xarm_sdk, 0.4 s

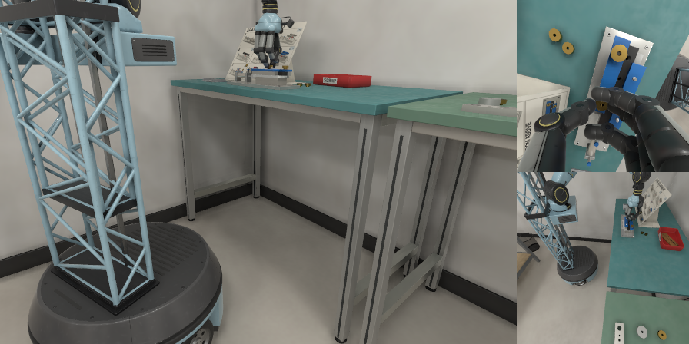R 618 -181 946, 0 -1 -100, -100 8 0, 19, tips 0 -24 176, 30 -9 161, 0 18 178, -30 -18 150. Base. Camera -510 -825 951, 80 49 -35, 53 -85 1
arm.set_servo_cartesian([618.5, -180.8, 946.4, -179.9, -0.3, -94.5])
arm.set_gripper_position(104)
arm.move_thumb(0.0, -23.8, 176.3)
arm.move_index(30.3, -9.1, 161.4)
arm.move_middle(0.0, 18.2, 178.1)
arm.move_ring(-30.3, -17.6, 149.8)
base.move(0.0, 0.0, 0.0)

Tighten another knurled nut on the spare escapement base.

arm.set_servo_cartesian([618.9, -179.3, 945.3, -179.9, -0.3, -99.5])
arm.set_gripper_position(16)
arm.move_thumb(0.0, -13.8, 172.9)
arm.move_index(30.3, -9.3, 161.2)
arm.move_middle(0.0, 4.7, 172.6)
arm.move_ring(-30.3, -17.7, 149.6)
